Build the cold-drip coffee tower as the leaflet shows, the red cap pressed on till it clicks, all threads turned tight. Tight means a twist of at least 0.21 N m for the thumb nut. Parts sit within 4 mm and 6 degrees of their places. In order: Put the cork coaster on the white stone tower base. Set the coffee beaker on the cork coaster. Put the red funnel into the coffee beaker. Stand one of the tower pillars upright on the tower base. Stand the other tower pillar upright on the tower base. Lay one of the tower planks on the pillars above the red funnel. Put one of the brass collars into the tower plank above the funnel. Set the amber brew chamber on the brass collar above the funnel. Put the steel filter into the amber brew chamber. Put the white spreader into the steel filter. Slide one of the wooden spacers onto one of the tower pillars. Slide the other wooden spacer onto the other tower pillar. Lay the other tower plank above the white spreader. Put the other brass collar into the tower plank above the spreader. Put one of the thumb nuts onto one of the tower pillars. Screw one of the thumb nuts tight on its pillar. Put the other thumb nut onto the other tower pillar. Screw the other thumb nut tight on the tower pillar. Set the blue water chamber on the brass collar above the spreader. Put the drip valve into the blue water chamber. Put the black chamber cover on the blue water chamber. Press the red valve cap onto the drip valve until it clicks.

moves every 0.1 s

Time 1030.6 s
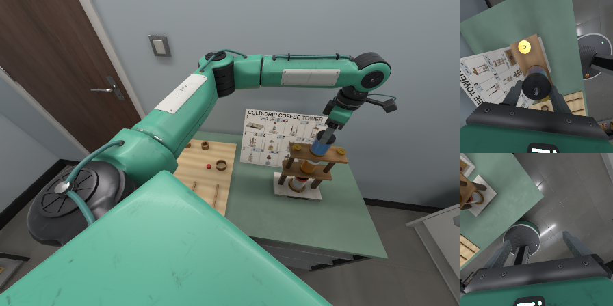C549 R628585266500600500578500438110e648541176 L584595349499600501438500421058e491547363 E538549

L498499499500500501514
hold
L499499500500500500500
L499493500e500494499
L498484500500500499494
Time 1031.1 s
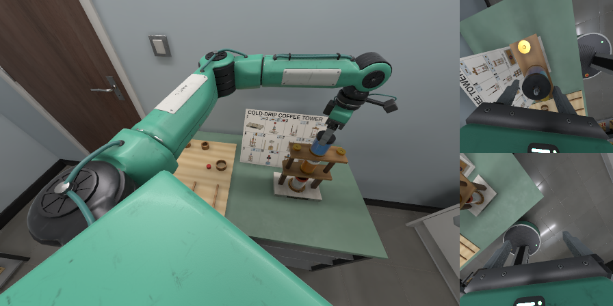C549 R628585266499600500578500438110e648541175 L583594349498600501438500421072e491546363 E538549

L496480500
L492484501500500500493
L483490504
L472497507500500500494
L466500509
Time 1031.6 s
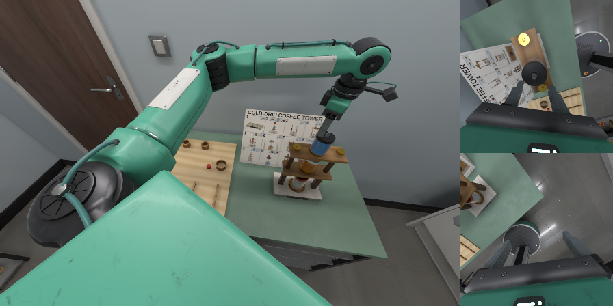C549 R628585266499600500578500438110e648541176 L577588351499600501438500421054e484543365 E538549

L465500509500500500494
L465508508e467506509
L463520508499500500500e466509508
L461530509
L460532510
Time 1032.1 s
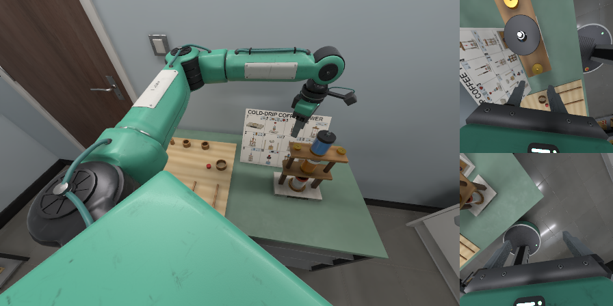C549 R628584266499600500578500438110e648540176 L558595356499600501438500421048e465547370 E538549

L458533511
L459533510
L458533510
L459533510e460513498
L459533510
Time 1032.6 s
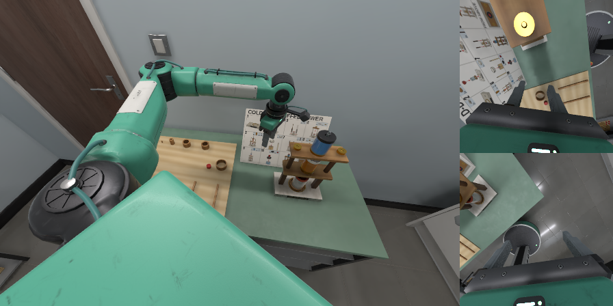C549 R628584266500600500578500438110e648540175 L537613362499600501438500422048e443556371 E538549

L459533510
L459533510
L459533510
L459533510
L459533510e466508488
